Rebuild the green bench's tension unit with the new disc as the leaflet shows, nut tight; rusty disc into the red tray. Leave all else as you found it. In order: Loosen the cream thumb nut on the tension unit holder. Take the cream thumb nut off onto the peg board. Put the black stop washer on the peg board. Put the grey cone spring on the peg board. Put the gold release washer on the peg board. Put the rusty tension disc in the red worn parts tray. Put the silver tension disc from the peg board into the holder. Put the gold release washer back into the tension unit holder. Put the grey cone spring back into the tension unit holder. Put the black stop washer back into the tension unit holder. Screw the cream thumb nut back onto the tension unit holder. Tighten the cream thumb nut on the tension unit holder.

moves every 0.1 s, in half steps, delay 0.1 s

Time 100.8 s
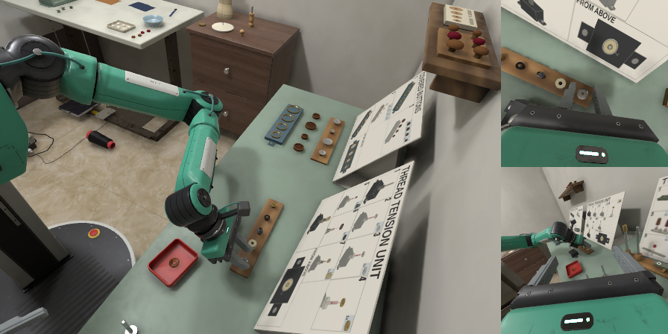C546 R446624276581507559557517420110e314639217 L516666331560579489482500402034e479630430

L498520501
L498510501
hold
hold
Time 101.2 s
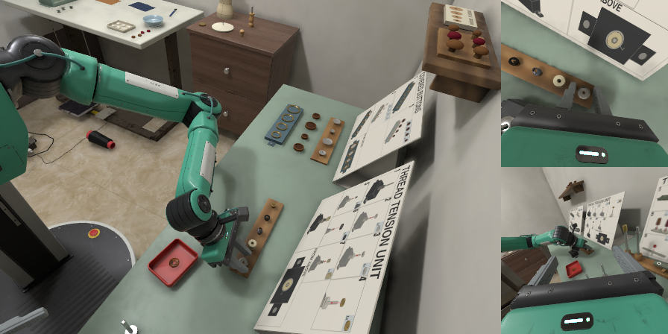C546 R446624276581507559557517420110e314639217 L516671331560579489482500402034e478632430

hold
L498498501500500500466
hold
hold
hold
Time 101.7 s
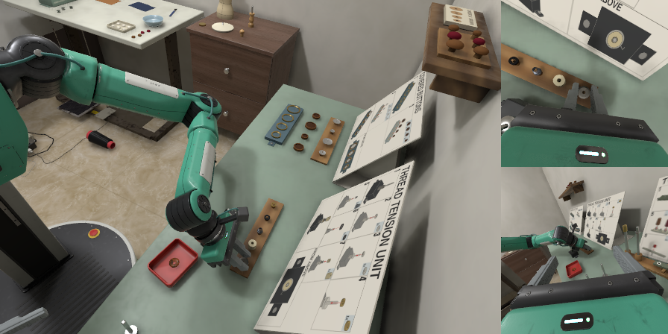C546 R446624276581507559557517420110e314639217 L516671331560579489482500402023e478632430

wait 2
L498468501
L498436501499502498500
L495406510499514498500
L487398525500528500500
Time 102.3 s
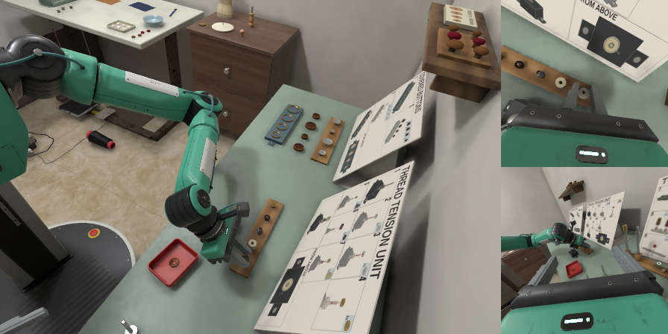C546 R446624276581507559557517420110e314639217 L516665332560579489482500402023e479630431

L476414553500538500500
L467442579500542500500
L458474599500542500500
L455498598500538500500
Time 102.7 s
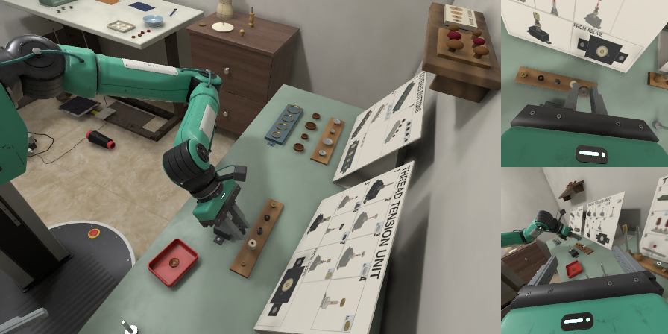C546 R446624276581507559557517420110e314639217 L512648342556579474458500409023e477618448

L465520576500528500500
L478532544501516502500
L488526519
hold
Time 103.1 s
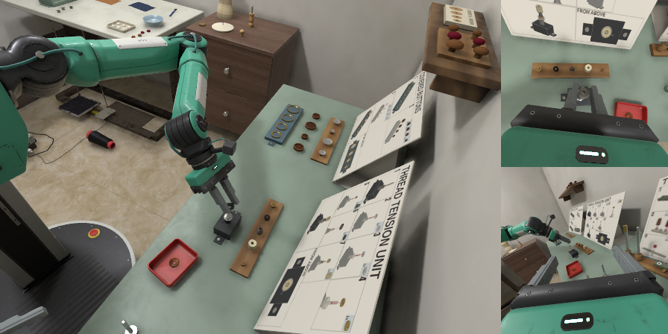C546 R446624276581507559557517420110e314639217 L504651358549579463440500420023e465603470

hold
L498498501
hold
L498500501
L498502501
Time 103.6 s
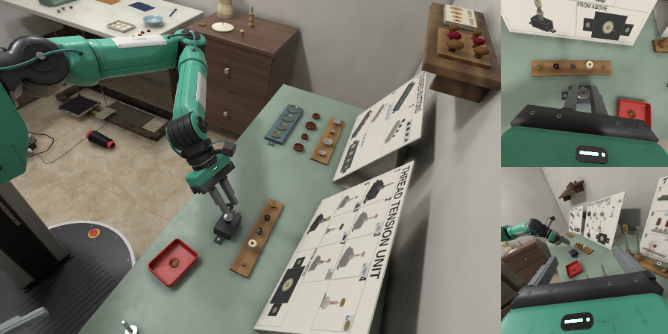C546 R446624276581507559557517420110e314639217 L504652358549579464440500420023e465603470

L498504501
L498504501
L497506499
L497506499
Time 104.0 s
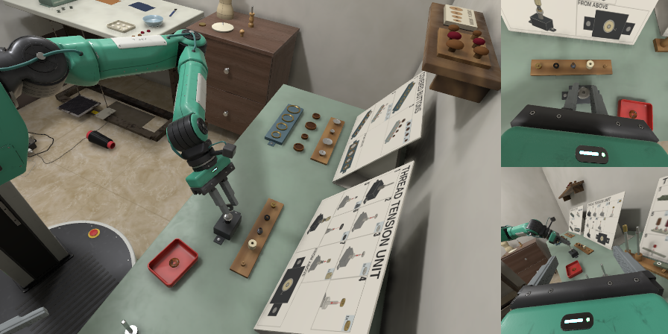C546 R446624276581507559557517420110e314639217 L505653358549579464440500420023e465603470

L497508499
L498508501
L500510500
L500508500
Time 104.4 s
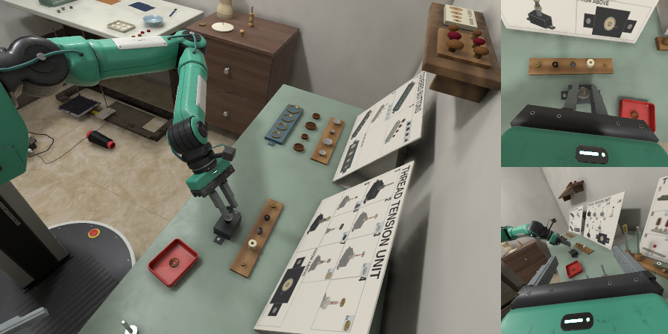C546 R446624276581507559557517420110e314639217 L504655358549579463440500420023e465604470

L498508501
L498508501
L498510501
L498510501
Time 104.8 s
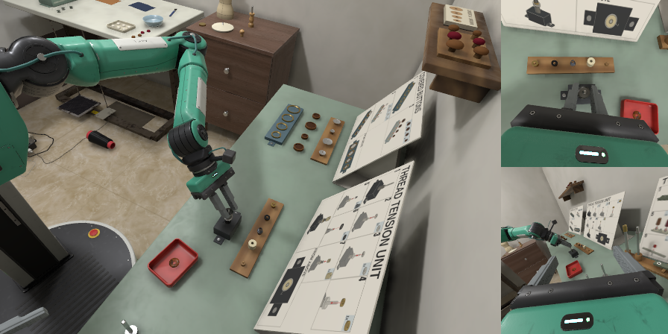C546 R446624276581507559557517420110e314639217 L504657358549579463440500420023e465604470

L498514501
L500498500500500500500
L498500501
hold
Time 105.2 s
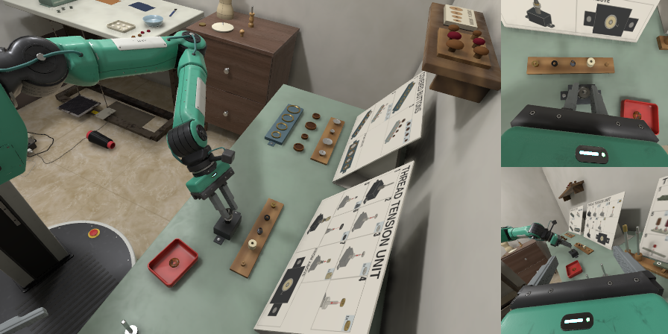C546 R446624276581507559557517420110e314639217 L504657358549579463440500420023e464604470

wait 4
L498498501
L497498499
hold
hold
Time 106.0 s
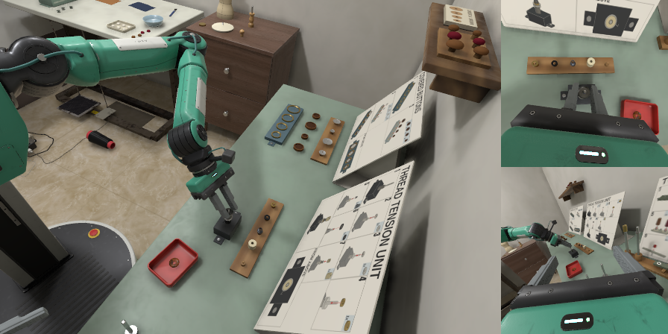C546 R446624276581507559557517420110e314639217 L504657358549579463440500420023e464604470

L498500501
L498502501
L498504501
L498508501501500502500
L497508499
L497506499
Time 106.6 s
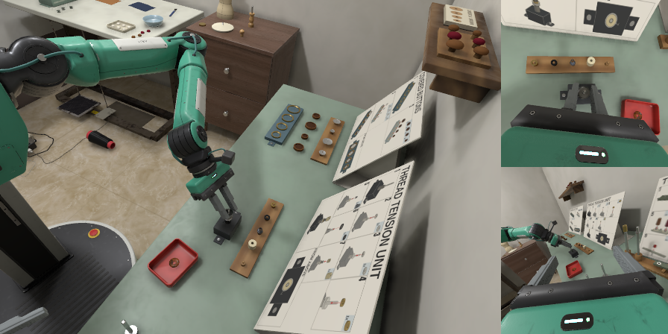C546 R446624276581507559557517420110e314639217 L504658358549579463440500420023e464605470

L498506501
L498506501
L498506501
L498506501
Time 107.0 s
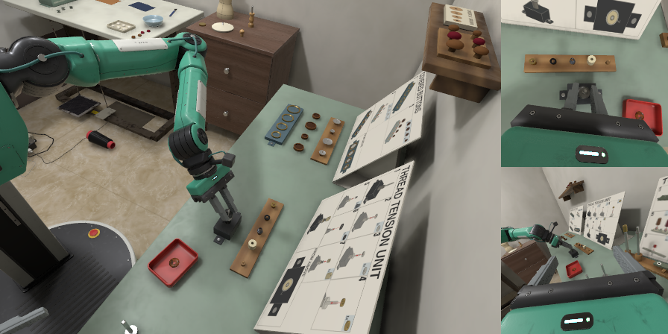C546 R446624276581507559557517420110e314639217 L504660358549579463440500420023e464606470

hold
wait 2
L497498499
hold
L497498499
